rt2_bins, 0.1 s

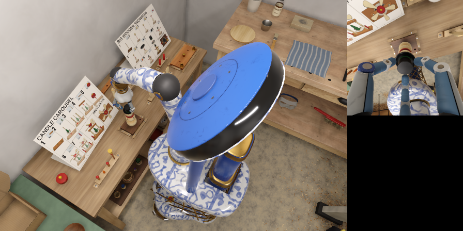R 423 -44 202, 0 0 -100, -75 -66 0, 45, tips 0 -31 146, 27 15 146, -26 16 146. Base. Camera -130 453 1281, 25 -45 -86, -87 -48 0

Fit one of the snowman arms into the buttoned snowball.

0 127 133 136 130 128 123 174 128 128 128 128 128 128 128 128 128 128 128 128
